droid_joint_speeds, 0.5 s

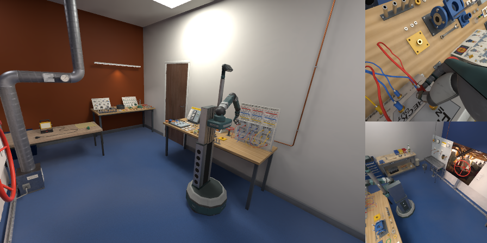R joints -94 56 75 39 -91, 48 624 1063, 59 20 -78, -80 4 -59, 2, tips 17 35 124, 16 61 125, 6 45 63. Torso joints 855. Base. Camera 903 -1590 1711, -64 71 -28, 73 68 5

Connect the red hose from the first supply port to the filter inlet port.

[0.00, 0.06, -0.11, 0.11, 0.00, 1.00, 0.000, 0.000, 0.000, 0.000, 0.000, 0.000, 0.000, 0.000, 0.000, 0.000, 0.000, 0.000, 0.000]
